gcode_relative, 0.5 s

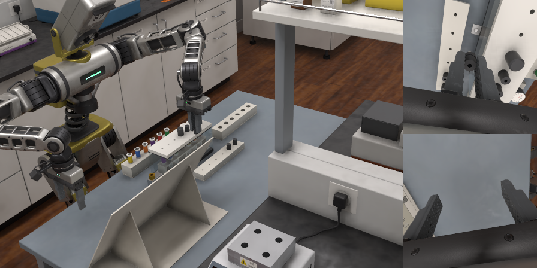R 380 -380 121, 0 0 -100, -100 0 0, 80. L 494 85 170, 0 0 -100, -100 0 0, 15. Base. Camera 1506 -1112 1071, -55 66 -51, 79 60 -7

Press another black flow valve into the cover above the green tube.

T1 G91 G1 X0.0 Y0.0 Z0.0 A0.0 B0.0 C0.0 S80.7
T2 G91 G1 X-62.2 Y-34.4 Z0.2 A0.0 B0.0 C0.0 S6.7
